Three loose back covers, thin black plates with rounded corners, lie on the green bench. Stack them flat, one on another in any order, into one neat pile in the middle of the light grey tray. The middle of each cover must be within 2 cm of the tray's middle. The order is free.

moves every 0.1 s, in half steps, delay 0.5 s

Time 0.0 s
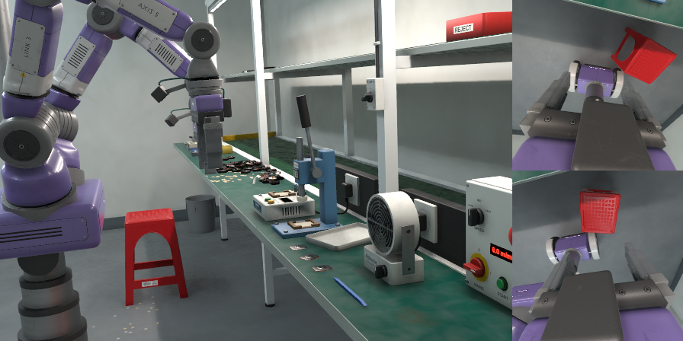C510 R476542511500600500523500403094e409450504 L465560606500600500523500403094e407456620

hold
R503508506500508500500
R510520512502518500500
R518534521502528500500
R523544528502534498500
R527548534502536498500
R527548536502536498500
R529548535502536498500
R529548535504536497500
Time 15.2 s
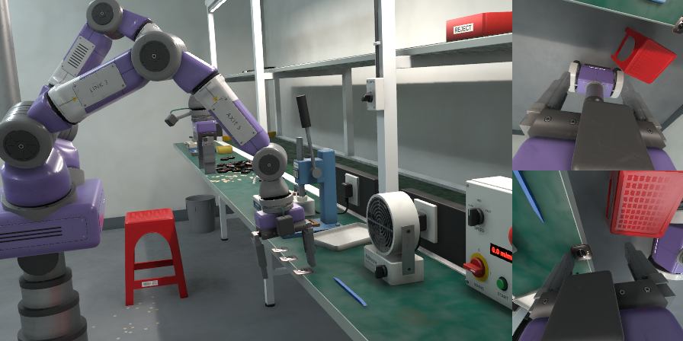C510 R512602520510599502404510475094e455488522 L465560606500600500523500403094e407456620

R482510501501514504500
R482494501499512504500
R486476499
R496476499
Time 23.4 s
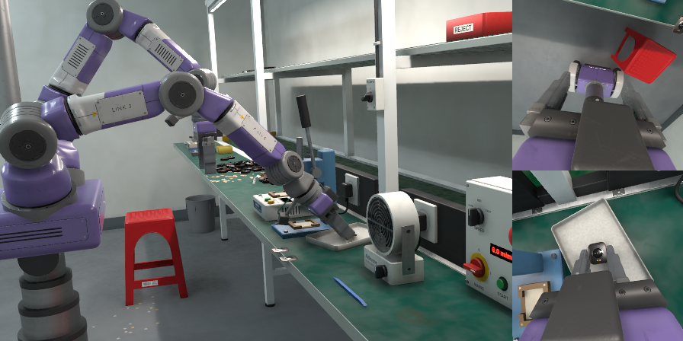C510 R551600573563576515523500403036e459507548 L465560606500600500523500403094e407456620

R495488497
R488474490
R472466479
R453468468
R434480451
R420492439
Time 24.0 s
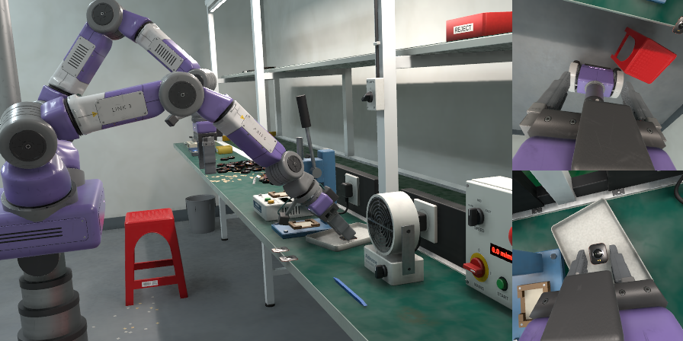C510 R551599573563576515523500403042e459507548 L465560606500600500523500403094e407456620

R414498432e472450515
R414500432e476458511
R417502436498498502500e480466504
R422506443
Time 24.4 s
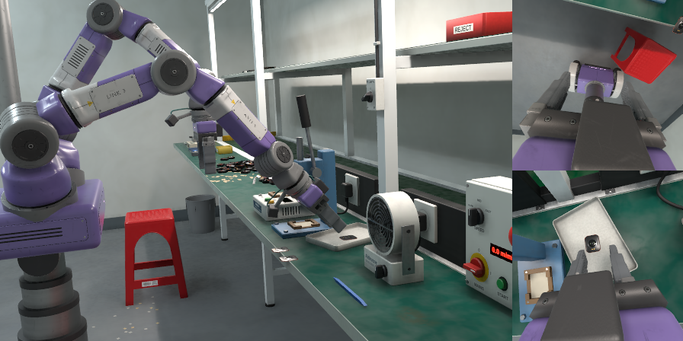C510 R541592566563576515523500403042e454492549 L465560606500600500523500403094e407456620

R439520454
R457532467
R478524482
R493508493
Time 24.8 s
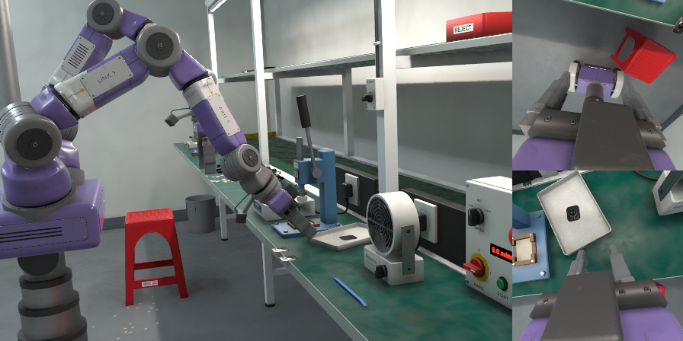C510 R522592551563576515524500403042e448482552 L465560606500600500523500403094e407456620

hold
hold
R505516503
R507528503
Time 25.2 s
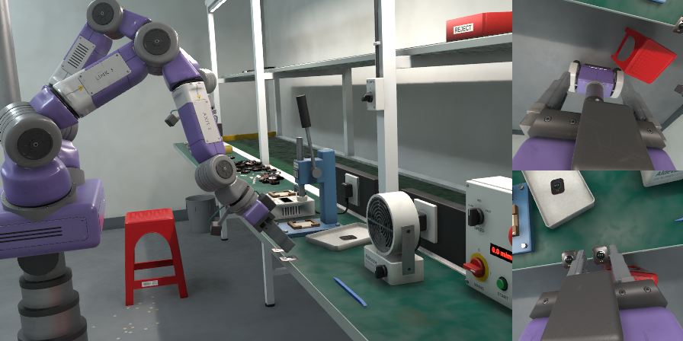C510 R512596544562577515524500403042e448483552 L465560606500600500523500403094e407456620

R504526501
R502518500
R500512500
hold
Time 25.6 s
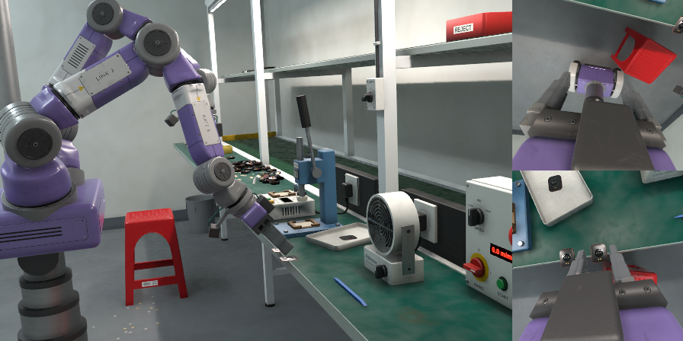C510 R512597543562577515524500403042e449483551 L465560606500600500523500403094e407456620

hold
R500500500500500500488
hold
hold
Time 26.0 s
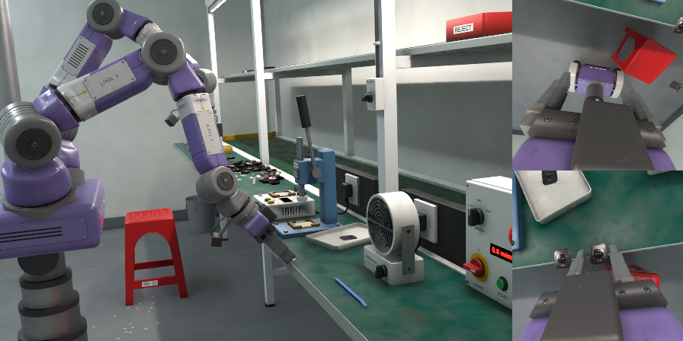C510 R513602544562577515524500403042e451488552 L465560606500600500523500403094e407456620

hold
hold
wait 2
R502492502
R509484502
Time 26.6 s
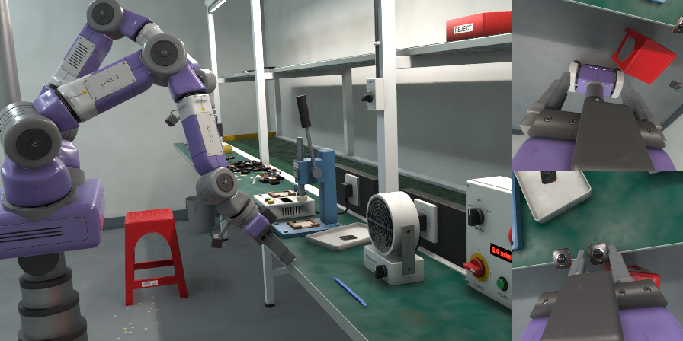C510 R513602544562577515524500403033e451489553 L465560606500600500523500403094e407456620

R521474504
R529468505
R519480505
hold
R500500500
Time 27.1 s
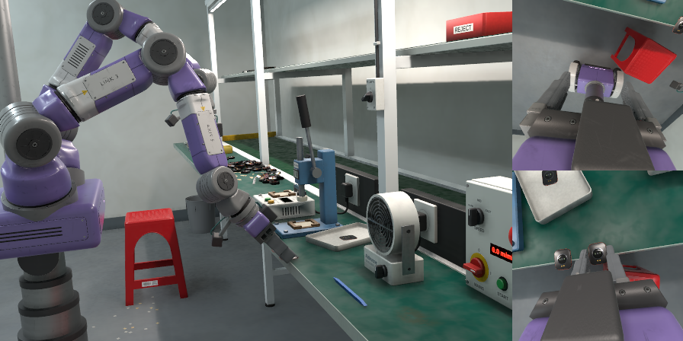C510 R513601544562577515524500403032e451487552 L465560606500600500523500403094e407456620

hold
R505496503
R522482518
R543468537
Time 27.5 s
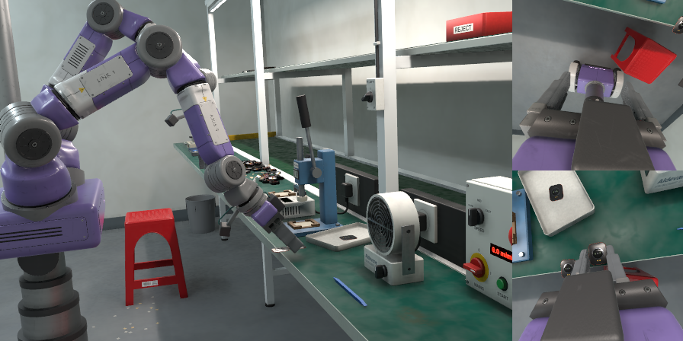C510 R517596545562577515524500403032e450484550 L465560606500600500523500403094e407456620

R565476553
R577492565
R582500570502502500500
R582500568
R574502562
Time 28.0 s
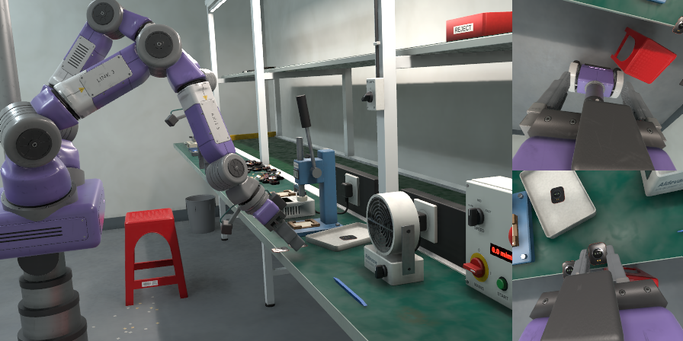C510 R519595546562577515524500403032e450484549 L465560606500600500523500403094e407456620

R563508554
R546522538
R531534525
R514532512
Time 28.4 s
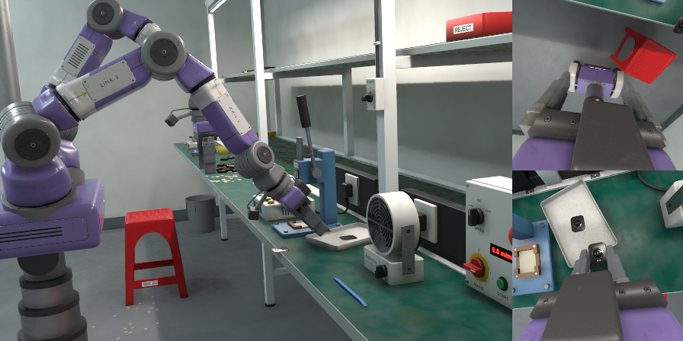C510 R538592562562577515523500403032e454491548 L465560606500600500523500403094e407456620

R503522504
R500510502
R500506500500500500510
hold
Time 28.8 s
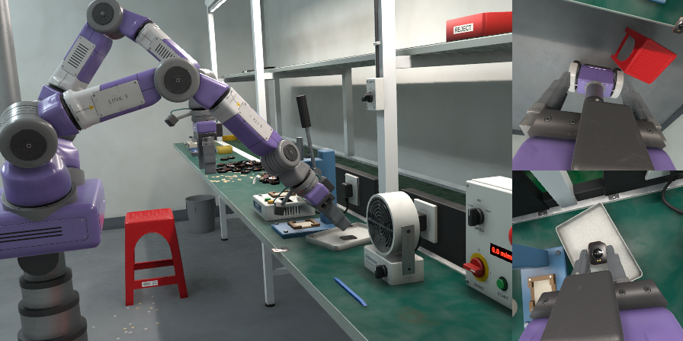C510 R550594572562577515523500403032e458501546 L465560606500600500523500403094e407456620

hold
hold
hold
hold
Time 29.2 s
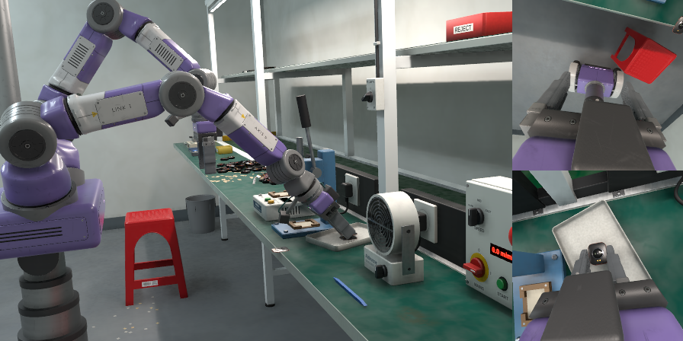C510 R552599573563577515523501403032e459507547 L465560606500600500523500403094e407456620

R494490499
R485478497
R468468494
R451468487
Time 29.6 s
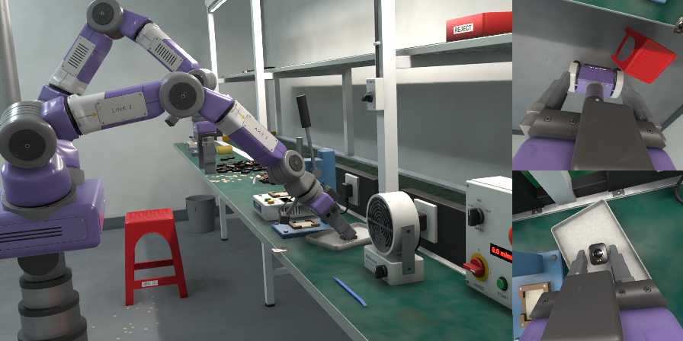C510 R552599573562577515523500403042e459507547 L465560606500600500523500403094e407456620

R427480479500498500500
R410494474e452442562
R403498471498500500500e449454568
R403500471
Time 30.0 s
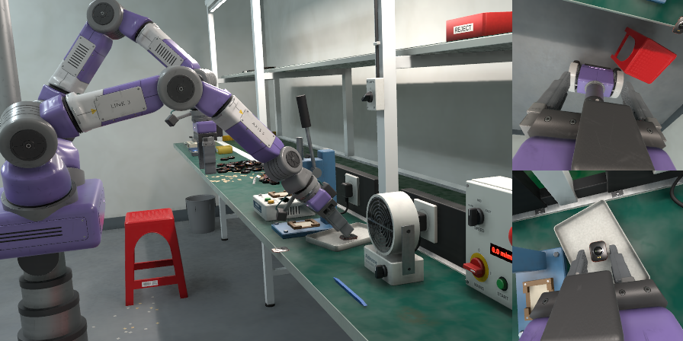C510 R549596572563576515523500403042e458504547 L465560606500600500523500403094e407456620

R409500470
R416504473
R431520480
R451532487
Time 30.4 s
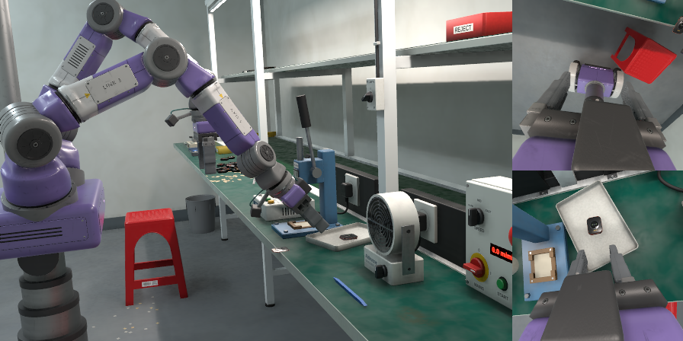C510 R532592568562576516524500403042e450490556 L465560606500600500523500403094e407456620

R474524493
hold
R500502500
hold
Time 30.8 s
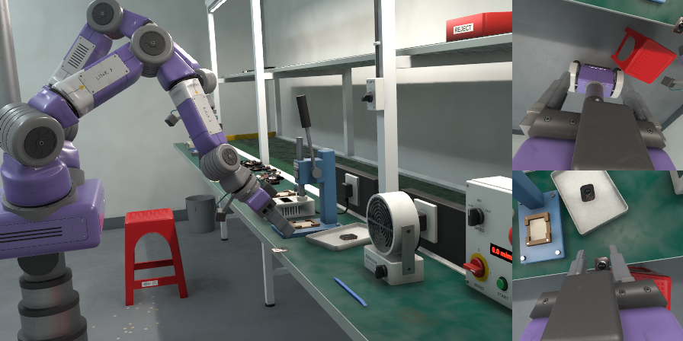C510 R512593562563576515524500403042e442483566 L465560606500600500523500403094e407456620

hold
hold
R502512502
R504524501
R504524501
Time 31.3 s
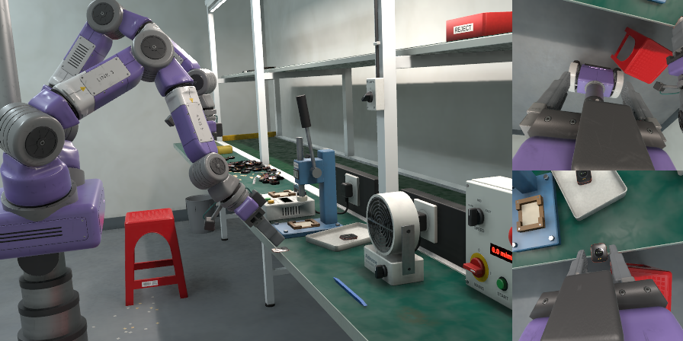C510 R508597560562577515524500403042e441485569 L465560606500600500523500403094e407456620

R502518502e503522514
R500510500e500516512
R500506500e501506504
Re502502500
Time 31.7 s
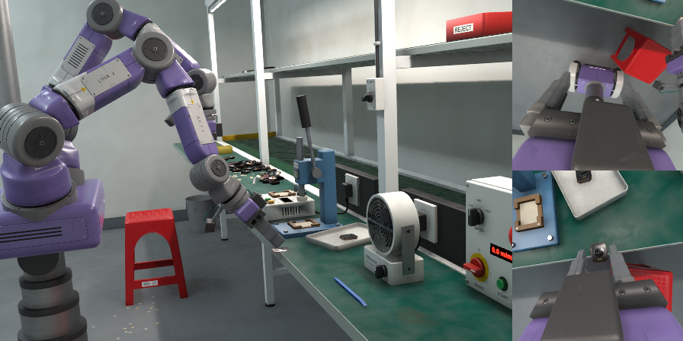C510 R508598561562577515524500403042e442486569 L465560606500600500523500403094e407456620

hold
hold
R500500500500500500489
hold
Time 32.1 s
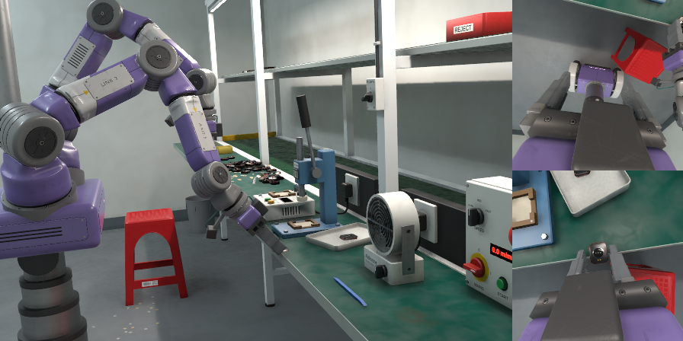C510 R508602561562577515524500403042e443491571 L465560606500600500523500403094e407456620

hold
hold
R500498500
R502492502
R507484503
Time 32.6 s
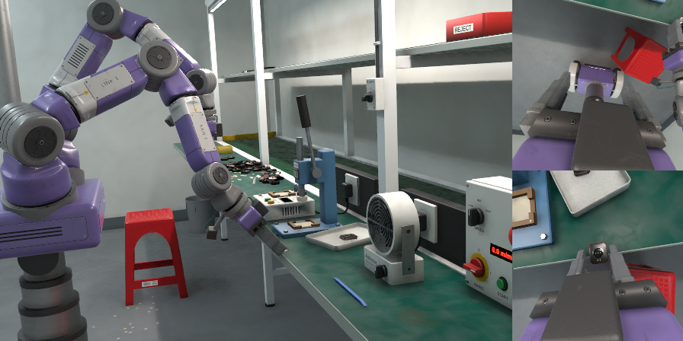C510 R509602561562577515524500403042e443491571 L465560606500600500523500403094e407456620

R519474505
R530468507
R521480504
hold
